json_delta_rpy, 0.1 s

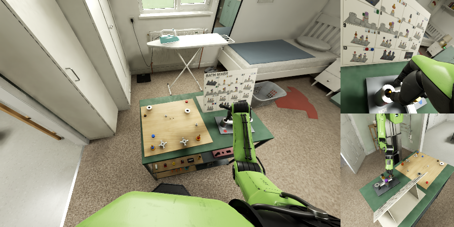R 600 -344 113, 0 0 -100, 84 -54 0, 8, tips 15 30 124, 15 64 125, 6 43 74, -10 40 66. Base. Camera 124 6 734, 60 5 -80, 9 -100 0

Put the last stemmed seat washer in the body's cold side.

{"arm": {"grip": 0.09}, "base": {"forward": 0.0, "left": 0.0, "turn_left": 0.5}}
